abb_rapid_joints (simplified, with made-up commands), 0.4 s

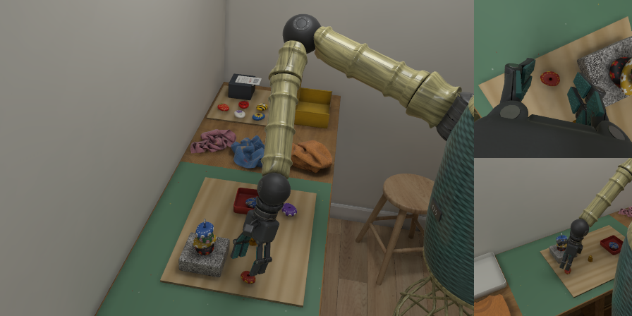R joints 109 38 44 124 64 41 58, 627 -98 85, 25 20 -95, 61 -79 0, 72. Torso joints 710. Camera 695 935 1112, -2 -83 -55, -100 0 3
MoveAbsJ [109.1,37.6,43.7,124.1,63.7,41.4,58.1], v10, fine, tool0;
g_MoveTo 71.7;
Set_torso [710.0];

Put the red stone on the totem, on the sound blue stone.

MoveAbsJ [104.0,35.9,43.6,120.9,58.6,40.2,60.8], v150, fine, tool0;
